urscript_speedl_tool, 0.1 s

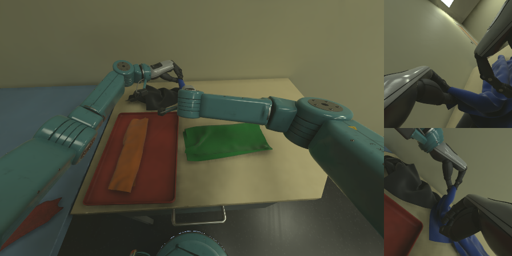R -17 399 436, 0 95 31, 3 -31 95, 5, tips 16 37 124, 21 57 125, 4 58 125. L -52 351 543, 57 77 29, -65 64 -42, 0, tips 14 -43 125, 22 -49 125, 5 -50 127. Base. Head 0 52. Camera 1238, 0 78 62, 100 0 0

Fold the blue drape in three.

speedl(in_tool([0.012, 0.011, 0.020, -0.06, 0.02, -0.07]), a=5) # right
rq_move(235) # right
set_thumb([0.000, 0.000, 0.000]) # right
set_index([0.000, 0.000, 0.000]) # right
set_middle([0.000, 0.000, 0.000]) # right
speedl(in_tool([0.000, 0.000, 0.000, 0.00, 0.00, 0.00]), a=5) # left
rq_move(255) # left
set_thumb([0.000, 0.000, 0.000]) # left
set_index([0.000, 0.000, 0.000]) # left
set_middle([0.000, 0.000, 0.000]) # left
set_base([0.000, 0.000, 0.00])
set_head([0.00, 0.00])
